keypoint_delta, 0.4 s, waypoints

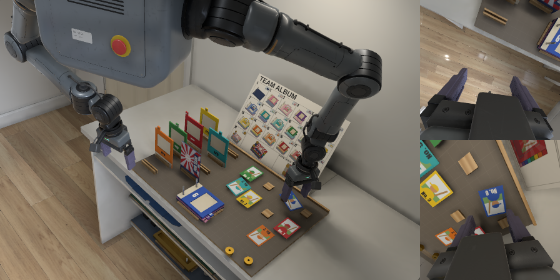R 369 985 1031, -7 100 3, 92 5 38, 68. L -218 888 1048, 9 98 15, 83 0 -56, 94. Base. Camera 1053, 5 60 80, 100 -8 0

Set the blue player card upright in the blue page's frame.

R504502507516504491514496498 L500500500 B500500500
